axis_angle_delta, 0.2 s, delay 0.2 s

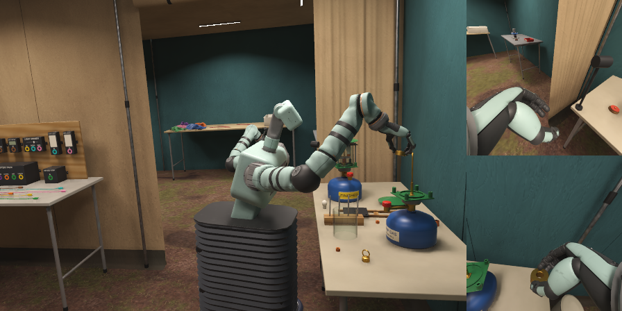R 631 -299 404, 12 42 -90, 96 -28 0, 23, tips 12 21 104, 18 54 105, 4 59 106. L -1 621 228, 64 -20 -74, -7 -98 19, 30, tips 13 -18 104, 18 -61 105, 3 -60 105. Base. Camera 517 -1561 638, -34 92 -18, 94 33 -7

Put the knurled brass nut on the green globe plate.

right position: -0.2 0.2 0.2; rotation: -0.09 -0.90 -0.44 0.1; gripper: 0.8; thumb: 0.1 1.4 -0.4; index: -0.1 -0.7 -0.2; middle: 0.1 -0.9 -0.3
left position: -0.1 0.2 -0.1; rotation: -0.86 -0.50 0.04 0.1; gripper: 3.0; thumb: 0.0 0.0 0.0; index: 0.0 0.0 0.0; middle: 0.0 -0.1 0.0
base: 1.8 9.4 7.3
